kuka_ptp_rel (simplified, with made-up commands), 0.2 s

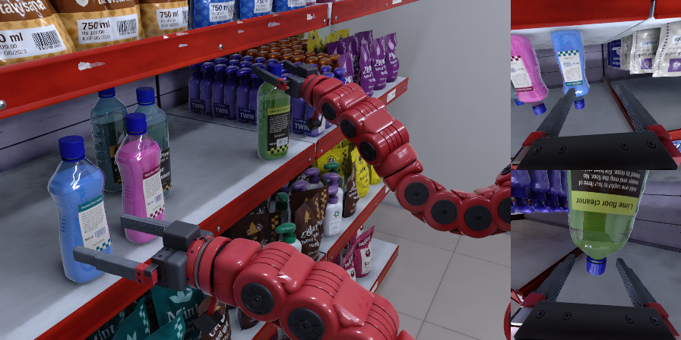R joints 0 14 -13 24 -55 -15 16, 802 -208 220, 91 -38 13, 39 92 0, 80. L joints 27 8 21 29 51 -14 2, 695 423 123, 99 11 -1, -11 99 0, 80. Torso joints 591. Camera 237 811 467, 47 -79 -40, -86 -52 0

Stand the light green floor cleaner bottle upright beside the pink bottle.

R: PTP_REL {A1 0.00, A2 0.01, A3 0.01, A4 -0.02, A5 -0.03, A6 0.00, A7 0.05}
R: GRIP(41.0)
L: GRIP(80.0)
